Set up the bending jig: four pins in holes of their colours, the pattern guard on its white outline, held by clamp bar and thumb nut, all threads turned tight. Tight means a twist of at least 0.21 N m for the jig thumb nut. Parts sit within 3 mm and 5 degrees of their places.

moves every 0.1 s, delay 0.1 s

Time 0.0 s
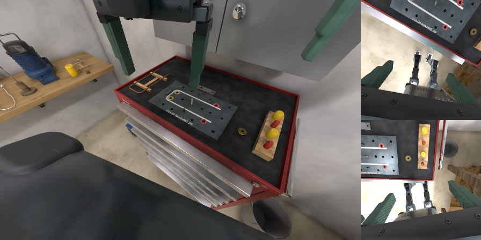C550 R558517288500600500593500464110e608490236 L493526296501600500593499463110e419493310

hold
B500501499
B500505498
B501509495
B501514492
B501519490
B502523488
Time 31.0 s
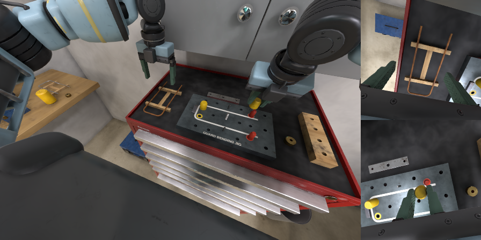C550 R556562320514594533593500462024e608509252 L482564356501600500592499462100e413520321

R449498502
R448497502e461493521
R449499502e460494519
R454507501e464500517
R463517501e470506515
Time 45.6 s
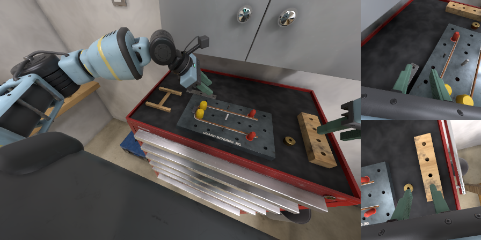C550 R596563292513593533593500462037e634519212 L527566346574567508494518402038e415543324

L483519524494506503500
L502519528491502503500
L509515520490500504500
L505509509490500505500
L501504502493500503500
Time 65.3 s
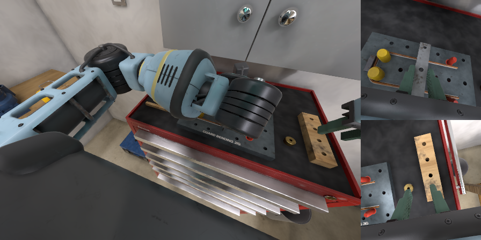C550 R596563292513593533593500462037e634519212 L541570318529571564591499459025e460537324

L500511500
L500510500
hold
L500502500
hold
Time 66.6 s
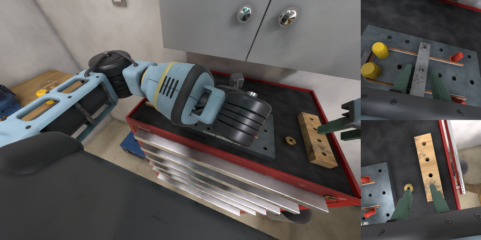C550 R596563292513593533593500462037e634519212 L541575318529571564591499459038e460541324

R493511504493501503500 L498484501
R489516506490501504500 L490476505496500501500e487483503
R487519507487501505500 L479474510492500503500e475473504
R485521508486501506500 L467482514489500505500e463477505
R485521508486502506500 L459493517486500507500e456490505
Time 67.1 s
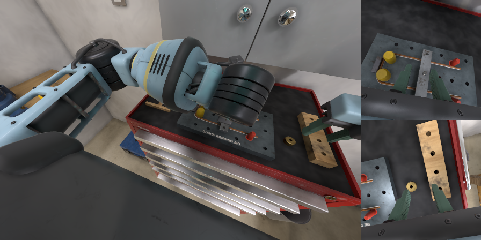C550 R592569295508598519592500461044e631518221 L537566320528575560591499459038e454533325

R488517506488502505500 L456499519484500508500
R491512505492501504500 L456499519483500507500
R496506502496500502500 L456499518484500507500
L455499518484500508500
R500500500 L456499517484500508500
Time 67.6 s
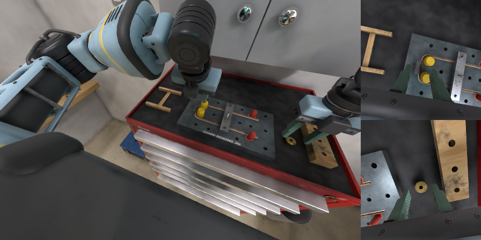C550 R586577297500600500591500459044e627520232 L514564330517592535591499459038e431532326

L456499518484500508500e469497494
L457499518485500508500e472490493
L459498516486500507500e477489493
L469499511489500505500e483491494
L480497508493500503500e491490496
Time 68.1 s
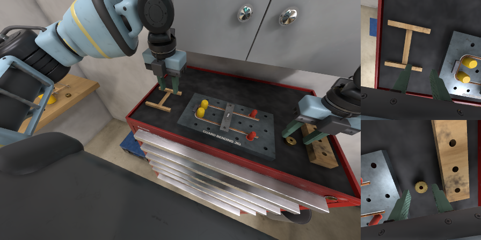C550 R586577297500600500591500459044e627520232 L490563339504600506591499459038e415530323

L490500504e497493498
Le500500500
hold
hold
R501506500
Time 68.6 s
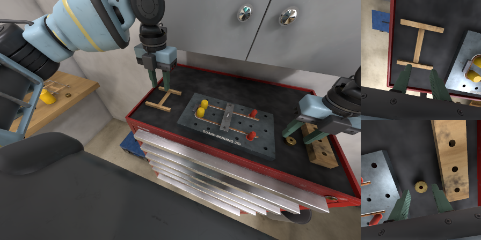C550 R586577297501600500591500459044e627520232 L484562341501600500591499459038e412528322

R501513500
R501515500
R500513500e500504502
R500508500
hold
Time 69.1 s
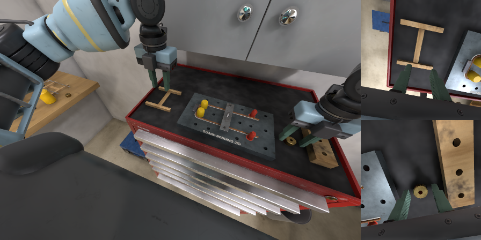C550 R586582297501600500591500459044e628523232 L485562341501600500591499459038e412528322

hold
R500500500500500501460
R500500500500500501460
R500500500500500500460
R500500500500500500472
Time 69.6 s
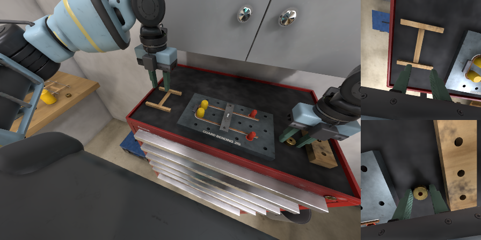C550 R586583297500600500591500459028e628523232 L485563341501600500591499459038e412528322

hold
hold
R500492500
R497485501
R483483508
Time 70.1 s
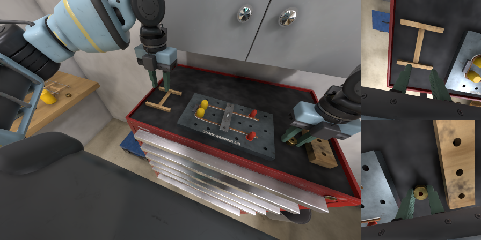C550 R586581297500600500591501459026e628523232 L485563341501600500591499459038e412528322

R468486514e483488525
R460487518e477484530
R458486520
R458487519
R458486519500500500500
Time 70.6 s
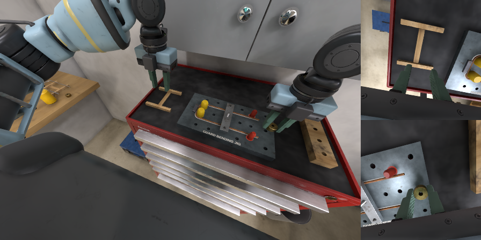C550 R568573306500600500591500459026e619516244 L485563341501600500591499459038e412528322

R458487519
R458487519e467490526
R460489519e466491524
R464492517e469496521
R476500511e479500514
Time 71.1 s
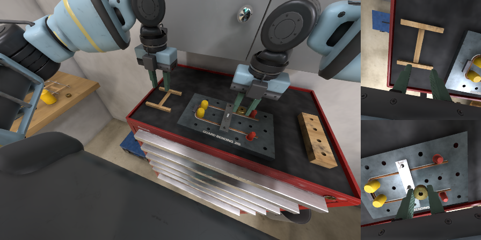C550 R545567316500600500591500459026e601512260 L485563342501600500591499459038e412528322

R489506505
R498507501
R500506500
hold
hold
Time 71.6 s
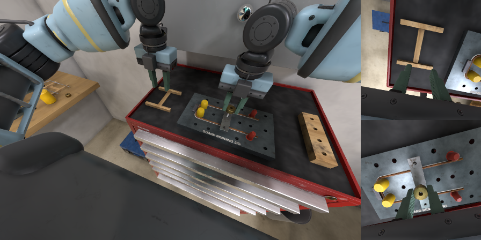C550 R541569318500600500591500459026e596513264 L484562341501600500591499459038e412528322

hold
hold
R500502499
R500504499
R500507500
R500508500
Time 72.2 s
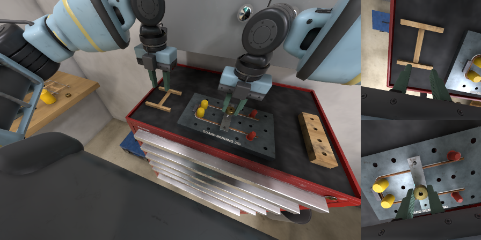C550 R541570318500600500591500459026e596513264 L485562341501600500591499459038e412528322

R500508500
R500507500
hold
R500501500499500500500
hold
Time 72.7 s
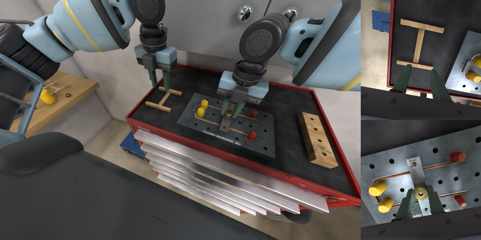C550 R541573318500600500591500459026e596515264 L485562341501600500591499459038e412528322

hold
R500502500500500500511
hold
hold
R500499500
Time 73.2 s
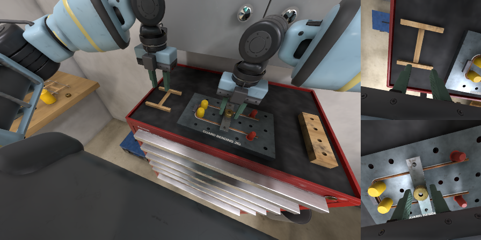C550 R541574318500600500591500459037e596515264 L484562341501600500591499459038e412528322

hold
R500498500
R500498500500496500500
R500498500500478500500
R500499500500459500500e501504501
R500500500500450500500
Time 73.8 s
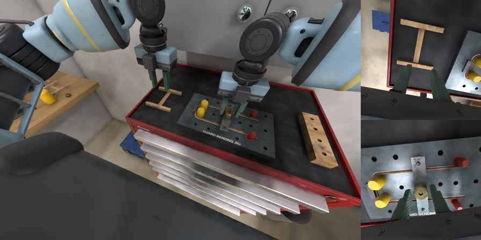C550 R541573318500600500598500480037e596516264 L485562341501600500591499459038e412528322

R500500500501448500500
R501501500500448500500e503507500
R500500500500448500500
R500500500500448499500
R500500500500451500500e501506501
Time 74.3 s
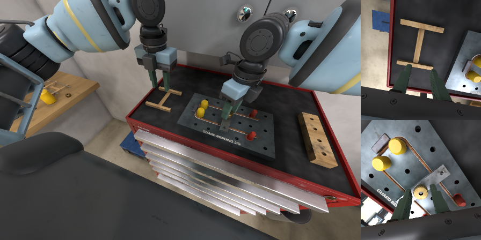C550 R541573318500600500571500570037e597520265 L485563341501600500591499459038e412528322

R500501500500470500500
R500500500500489500500
hold
R500500500500500500463
hold
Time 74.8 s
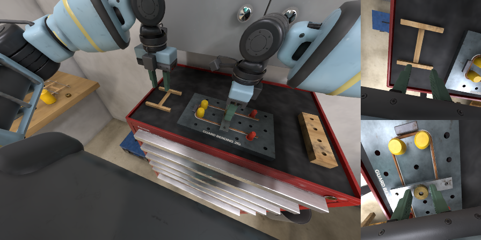C550 R541573318500600500540500591037e597521266 L485563341501600500591499459038e412528322

hold
hold
R500500500500504500500
R500500500500522500500
R500500500500541500500e500494498
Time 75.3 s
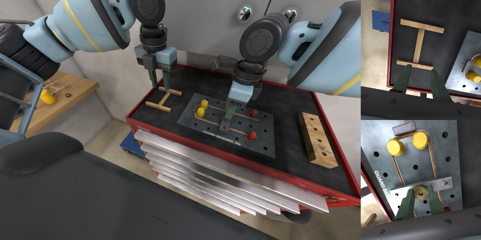C550 R541573318500600500546500589026e597521266 L485563341501600500591499459038e412528322

R500500500500550500500
R500500500500551500500
R500500500500551500500e499492498
R500499500500551500500
R500499500500552500500e498491498
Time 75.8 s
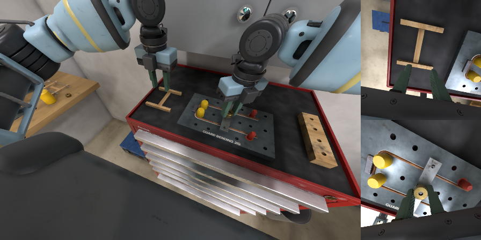C550 R541574318500600500599500516026e597518265 L485563341501600500591499459038e412528322

R500499500500552500500
R500499500500552500500e498489497
R500499500500551500500
R500499500500551500500
R500499500500552500500e498491497
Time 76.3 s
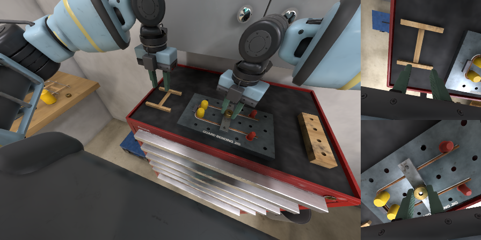C550 R541574318500600500569500428026e596514264 L485563342501600500591499459038e412528322

R500499500500552500500
R500499500500551500500e496488497
R500499500500552500500
R500499500500548500500
R500499500500530500500
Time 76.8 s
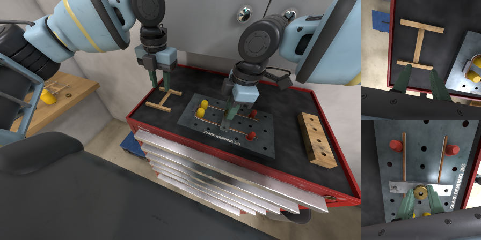C550 R541574318500600500479500402026e594508263 L485563342501600500591499459038e412528322

hold
hold
R500499499500500500500
Re499496498
hold
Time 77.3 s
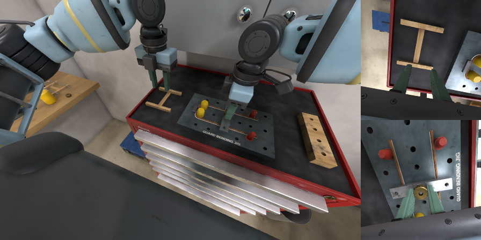C550 R541574318500600500463500407026e593507263 L485563341501600500591499459038e412528322

hold
R500499500500500500511
hold
hold
hold
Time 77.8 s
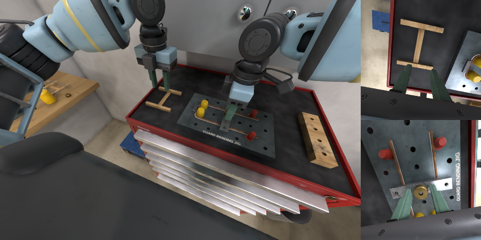C550 R540573318500600500462500407037e593506262 L485562341501600500591499459038e412528322

R500500500500496500500
R500500500500478500500
R500500500500458500500
R501500500500448500500e505510502
R501500500500447500500
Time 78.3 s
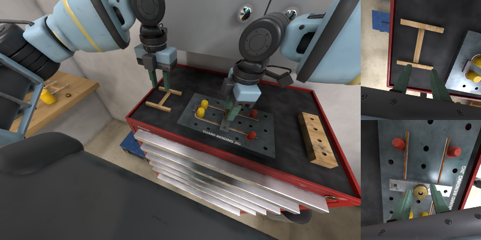C550 R540573318500600500504500400037e594509263 L485562341501600500591499459038e412528322

R500500499500447500500
R500501500500446500500e503509502
R500500500500446500500
R500500500500447499500
R500501500500447499500e501507502
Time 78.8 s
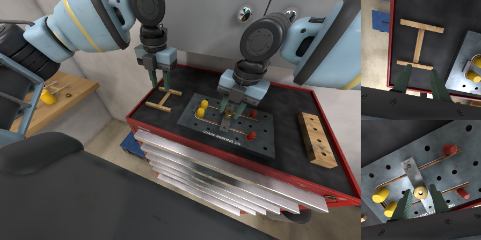C550 R541573318500600500587500450037e596514264 L485563341501600500591499459038e412528322

R500500500500446500500
R500500500500446500500
R500500500500447500500e500508503
R500500500500447500500
R500500500500447500500
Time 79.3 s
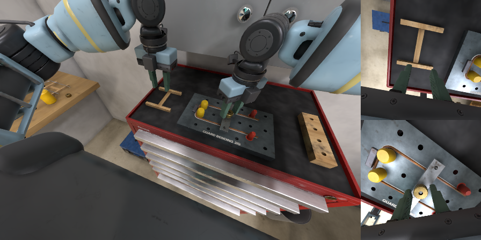C550 R541573318500600500588500547037e597519265 L485563341501600500591499459038e412528322

R500500500500446500500e501506501
R500500500500446500500
R500499500500446500500
R500500500500447499500e500504501
R500500500500447500500
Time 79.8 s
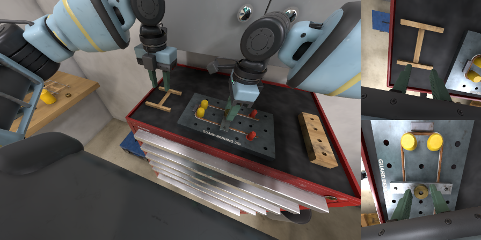C550 R541573318500600500507500600037e598523266 L485562341501600500591499459038e412528322

R500500500500447500500
R500501500500447500500e500504501
R500500500500446500500
R500499500500446500500
R500500500500446500500e500505501
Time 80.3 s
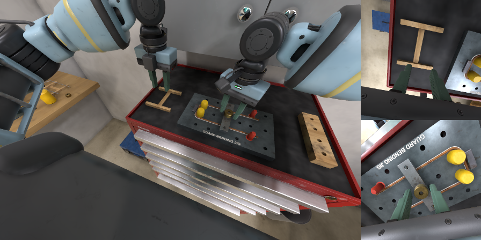C550 R541573318500600500420500560037e598525266 L485563341501600500591499459038e412528322

R500500500500446500500
R500500500500451500500
R500501500500469500500e500500500
R500500500
R500499500500498500500
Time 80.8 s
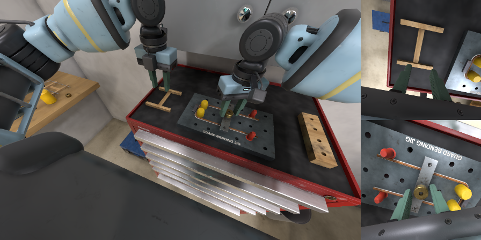C550 R541573318500600500401500486037e598528267 L485563342501600500591499459038e412528322

R500500500500500500463
hold
hold
R500500500
R500500500500504500500
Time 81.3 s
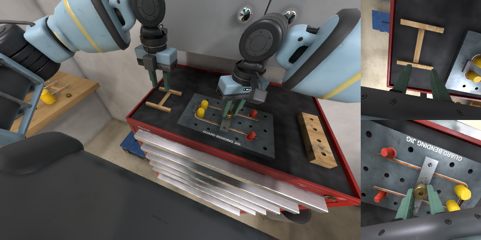C550 R541573318500600500401500486026e598527267 L485563342501600500591499459038e412528322

R500500500500523500500
R500500500500543500500
R500500500500552500500e500495499
R500500500500554500500
R500500500500555500500
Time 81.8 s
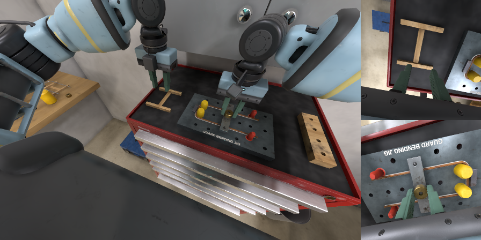C550 R541574318500600500412500547026e598527267 L485563342501600500591499459038e412529322

R500500500500555500500e500494499
R501500500501555500500
R501500500500554500500
R501500500500554500500e500494499
R501500500500555500500
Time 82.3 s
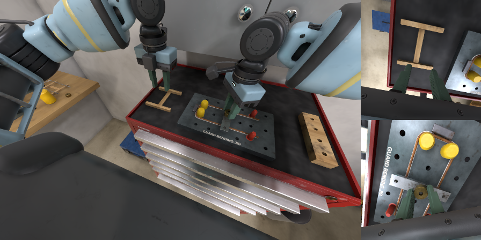C550 R540573318500600500494500600026e598524266 L485562341501600500591499459038e412528322

R501500499500555500500e499491498
R501500499500555500500
R501499499500554500500
R501499499500555500500e498492499
R500499499499554500500
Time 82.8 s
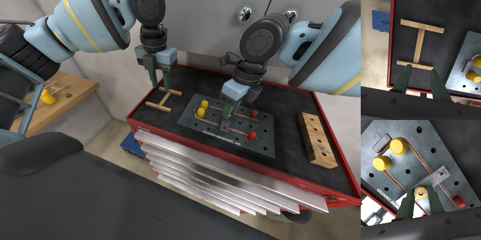C550 R541573318500600500583500556026e598520265 L485563341501600500591499459038e412528322

R500499499499554500500e499490497
R500499499500555500500
R500499499500555500500
R500499499500554500500e497490498
R500499499500554500500
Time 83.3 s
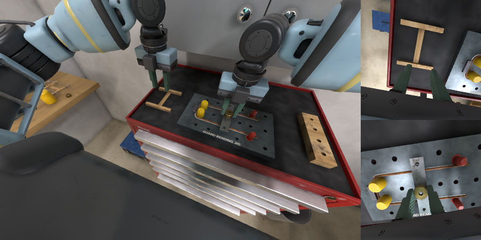C550 R541573318500600500591500459026e597516264 L485563342501600500591499459038e412528322

R500499499500555500500e498490497
R500499499500554500500
R500499499500554500500e496488497
R499499499500554500500
R499499499500554500500e495488497
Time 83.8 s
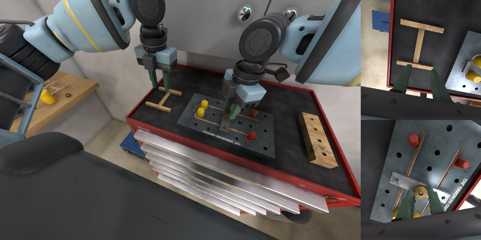C550 R541573318500600500512500401026e595510263 L484563341501600500591499459038e412528322

R499499500500551501500
R500498500500532500500
hold
hold
R499498500500500500500
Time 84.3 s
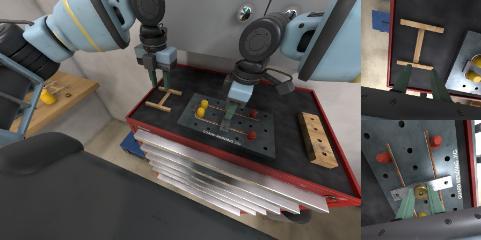C550 R541573318500600500455500411026e593506262 L485562341501600500591499459038e412528322

R499498500500500500511
L500500500
R500499500500500500500
hold
R501501500500497500500
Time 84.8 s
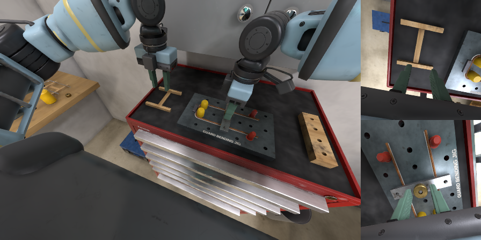C550 R540573318500600500455500411037e593506262 L485562341501600500591499459038e412528322

R500501499500478500500
R500501499500458500500e503507502
R500501500500450500500
R501500501500449500500
R500500500500448500500e504510502
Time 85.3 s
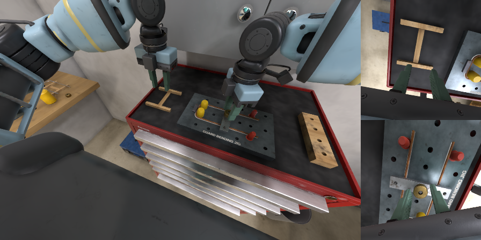C550 R540573318500600500514500401037e594509263 L485563341501600500591499459038e412528322

R500500500500448500500
R500500500500448500500e503509502
R500501500500448500500
R500501500500448500500e502506501
R500501500500448499500
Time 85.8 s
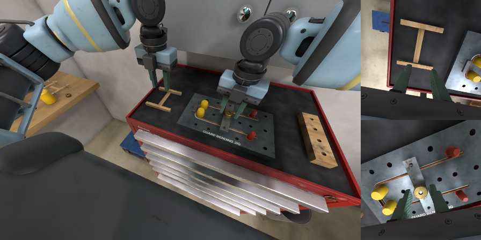C550 R540573318500600500590500457037e596515264 L485563341501600500591499459038e412528322

R500500500500448499500
R500500500500448500500
R500500500500448500500e502507501
R500500500500448500500
R500500500500448500500e501506501
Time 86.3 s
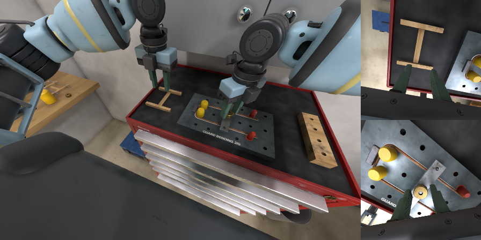C550 R541573318500600500586500551037e597520265 L485563342501600500591499459038e412528322

R500501500500448500500
R500500500500447500500e501506501
R500499500500448500500
R500500500500449500500
R500501500500448500500e499504502
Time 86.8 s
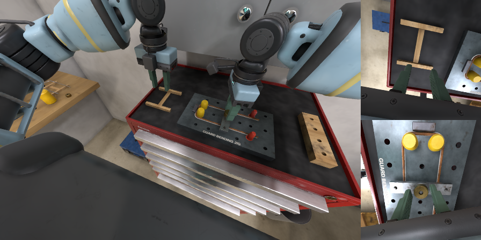C550 R541573318500600500505500600037e598523266 L485563342501600500591499459038e412528322

R500501500500448499500
R500500500500448500500
R500500500500447500500e501504500
R501500500500452500500
R500500500500470500500
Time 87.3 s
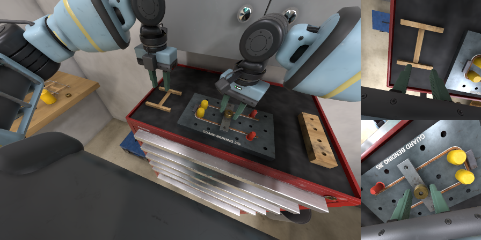C550 R541573318500600500420500560037e598526267 L485563342501600500591499459038e412528322

R500501500500489500500
hold
R500500500500500500463
hold
hold
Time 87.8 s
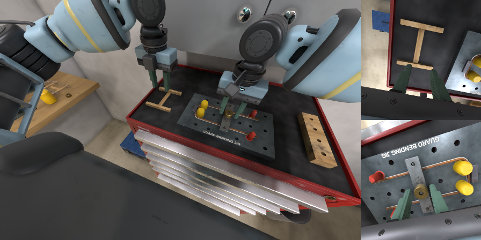C550 R541574318500600500411500545029e598527267 L485563342501600500591499459038e412528322

R500500499
R500500499500504500500
R500500499500522500500
R500500499500541500500e499495500
R500500499500550500500
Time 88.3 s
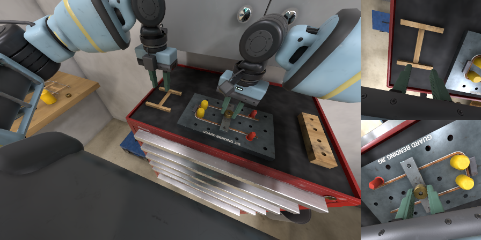C550 R541574318500600500423500564026e598527267 L485563342501600500591499459038e412528322

R500500499500553500500e501494498
R500500499500553500500
R500500499500553500500e500493499
R500500499500552500500
R500499499500552500500
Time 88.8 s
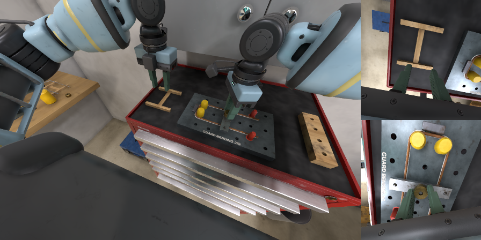C550 R541573318500600500510500600026e598523266 L485562341501600500591499459038e412528322

R500499499500553500500e499491498
R500499499500553500500
R500499500500552500500
R500499500500553500500e499492498
R500499500500553500500
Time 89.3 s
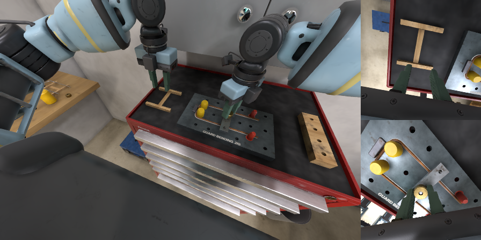C550 R541574318500600500588500547026e597520265 L485563342501600500591499459038e412528322

R500499500500552500500
R500499500500552500500e498491498
R500499500500553500500
R500499500500553500500
R500499500500552500500e496488498
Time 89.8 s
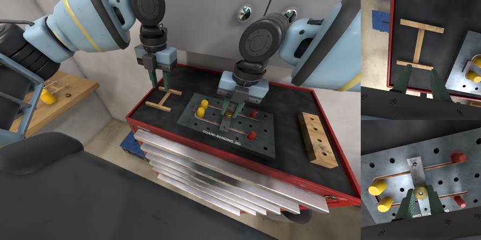C550 R541573318500600500588500452026e596516264 L485562341501600500591499459038e412528322

R500499500500552500500
R500499500500552500500
R500499500500552500500
R500499500500552500500e496488497
R500498500500552500500
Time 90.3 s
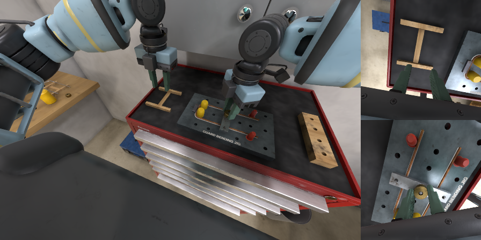C550 R540574318500600500510500400026e595511264 L485563341501600500591499459038e412528322

R500498500500549500500
R500498500500531500500
hold
hold
R500498500500500500500
